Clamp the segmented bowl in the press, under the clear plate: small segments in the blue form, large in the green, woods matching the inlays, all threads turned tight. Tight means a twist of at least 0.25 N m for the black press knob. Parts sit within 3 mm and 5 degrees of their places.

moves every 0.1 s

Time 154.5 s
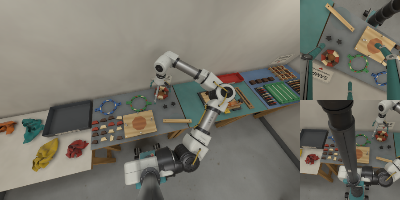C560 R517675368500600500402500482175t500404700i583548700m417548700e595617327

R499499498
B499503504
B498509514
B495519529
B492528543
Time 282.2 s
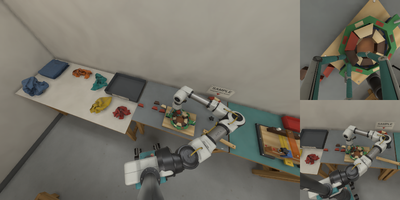C560 R560738351505600495489495401043t500475698i532518700m480508697e627657303

R495445500t500479501i513508499m481514502
R489445501500501500500t500484501i510506500m485511501
R474458507500502500500i505503500
R458474513501504500500i500501500e477490534
R441488519501505500500i497499500m498501500e464491546
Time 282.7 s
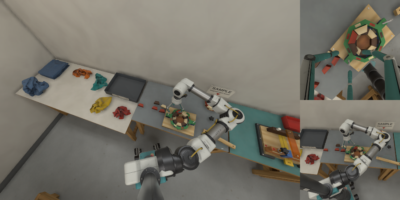C560 R552719354505600495487496401085t500452700i544526700m459524699e623653310

R430495523501506501500
R424498524502506501500
R423499524502506502500
R423501524502506502500
R423504525502507502500
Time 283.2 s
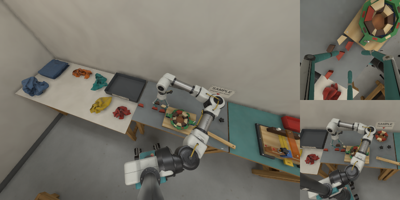C560 R522718364503600496478497402084t500452700i542525700m458524699e601651332

R422515525502507502500e437505536
R422528525503507501500e436508531
R423542524503506501500
R426551524503506502500
R435557521502505502500
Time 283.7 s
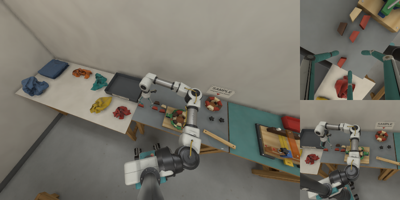C560 R489731376502600498469499405084t500452700i542525700m458524699e571655346

R448556517502504502500
R466547510502503501500
R482535505
R493520501
R498509500
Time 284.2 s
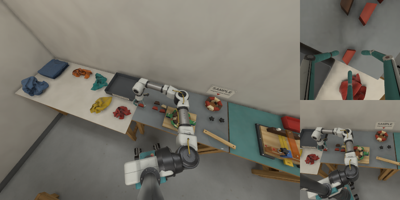C560 R476750381501600500465500407084t500452700i542525700m458524699e557665348

hold
hold
hold
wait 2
R500500499
hold
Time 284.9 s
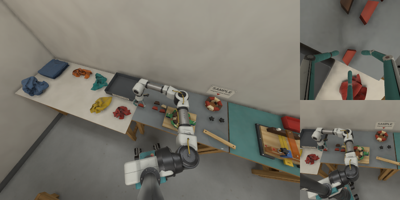C560 R475751381500600500465500406084t500452700i542525700m458524699e557666348

hold
hold
R500507498t500503500i498498500m502499500
R500515498t500508500i493495500m507496500
R500514498t500512500i490494500m510494500
R499507499t500512500i489494500m510494500
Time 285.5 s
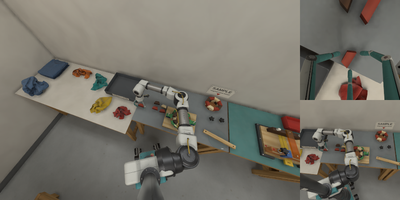C560 R476755381500600500465500406070t500460700i536521700m464521699e557668348

Rt500512500i489494500m510494500
Rt500512500i489494500m510494500
R499499499t500513500i489494500m510494500
Rt500506500i495497500m510494500
Rt500503499i497497499m502498499
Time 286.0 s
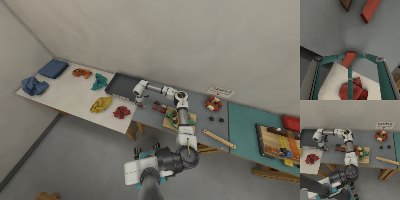C560 R475756381500600500465500406039t500475700i522514700m478514700e557668348

Rt500508497i492493497m506494497
R503496497500501500500t500514495i486489494m511491495
R509490494500503500500t500516495i486488494m513490495
R523475486500509500500i491489496m510489496
R538459478500515500500t500514496i496488498m505489498
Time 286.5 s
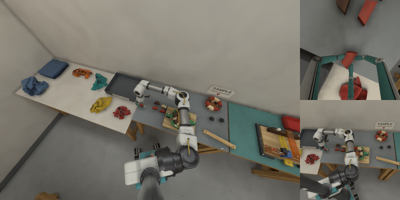C560 R477754380500600500463500407030t500475699i514513697m485513697e561667348

R554443470500521500500i491490496m508491497
R565434465500525500500
R570433462500528500500
R571439460499528500500
R571455460499528500500e570480461
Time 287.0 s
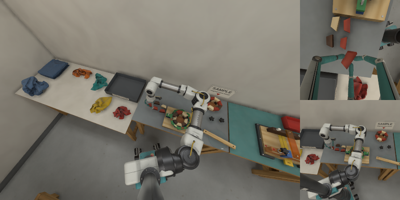C560 R505727366499600501431500428028t500475699i512513697m487512697e590655339

R571471460499528499500e569487455
R571485460499529499500
R571493460498529499500
R571497460498528500500
R569499461499528500500
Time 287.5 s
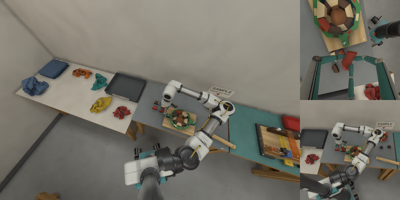C560 R535720349499600501407500462028t500475699i512512697m487512697e618652316

R565500463499526499500i495490497
R558504467499523499500
R542516475499517499500
R527529484499511499500
R512537492500506499500
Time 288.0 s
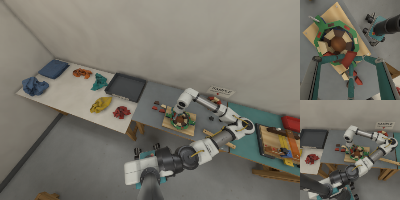C560 R557725337499600500400499492028t500475699i512512697m487512697e633655292

R504536497
R500525498
R499513498500500500500
hold
hold
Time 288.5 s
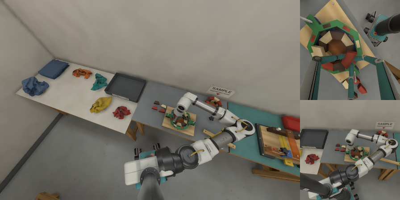C560 R559735336500600500400500495028t500475699i512512697m487512697e634657290

hold
hold
R499498499i495489497m505490497
hold
R498497500
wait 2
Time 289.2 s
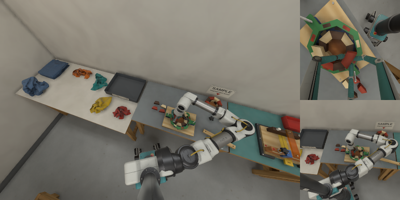C560 R558735336500600500400500495028t500475699i512512697m487512697e634657290

R499499499
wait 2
R499500498500500498500
R498503498501500497500
R497507498501499496500
R497512498501499496500t500515496i496488498m504490498
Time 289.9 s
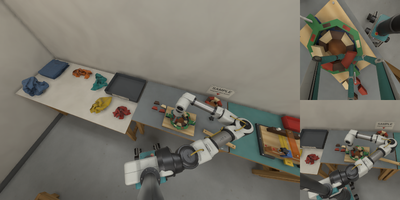C560 R558737336503600501400503494028t500474699i512512697m487512697e633657292

R498515498
R498515498i493491497m506492497
R496511500
R494505502
R493502503
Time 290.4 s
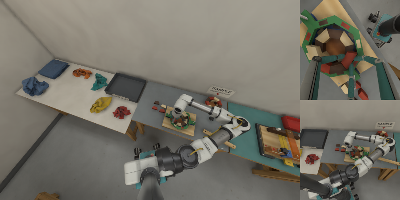C560 R557742337505600501400505494027t500475699i512512697m488512697e632658295

R494501502e498497504
R495501501
R497501500
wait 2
Rt500511497i496493498m503494498
R498499499t500504499i499498499m501498499
R498498499t500499500i501500500m499500500
